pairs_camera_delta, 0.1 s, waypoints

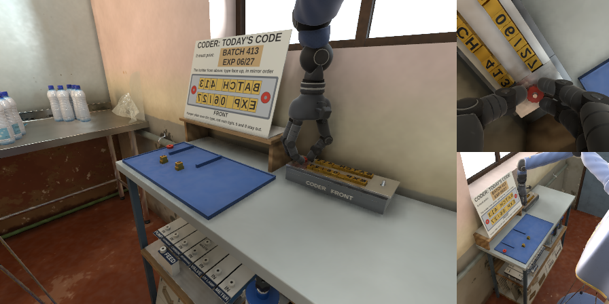R 220 11 659, 2 93 38, -99 6 -9, 14, tips 0 -19 174, 15 15 176, -15 20 176. Base. Camera 320, -2 -93 -36

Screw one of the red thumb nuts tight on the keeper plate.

position x=+0 y=-6 z=+0 rotation rx=-0.6 ry=-23.8 rz=-9.4 grip=+1 thumb thumb_x=+0 thumb_y=+0 thumb_z=+0 index index_x=+0 index_y=+1 index_z=+0 middle middle_x=+0 middle_y=+0 middle_z=+1 | base forward=+0 left=+0 turn_left=+0.0
